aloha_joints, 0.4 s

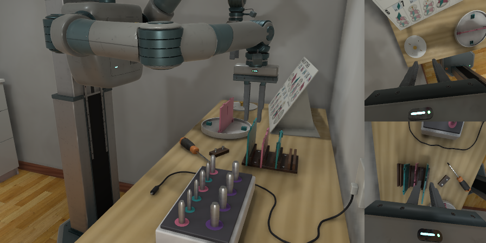R joints 88 17 -86 88 -92 93 -26, 636 -23 152, 0 1 -100, -99 -12 0, 28. L joints 139 -4 117 123 51 52 87, 381 519 270, 0 0 -100, 0 -100 0, 48. Torso joints 673. Base. Camera 877 -943 456, -45 83 -32, 88 47 -1
[2.427, -0.064, 2.039, 2.140, 0.889, 0.905, 1.524, 0.38, 1.539, 0.291, -1.508, 1.529, -1.605, 1.616, -0.458, 0.22, 0.673, 0.000, 0.000, 0.000]

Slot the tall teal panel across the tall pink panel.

[2.426, -0.064, 2.039, 2.140, 0.889, 0.905, 1.524, 0.38, 1.533, 0.292, -1.514, 1.530, -1.615, 1.610, -0.457, 0.22, 0.673, 0.000, 0.000, 0.000]
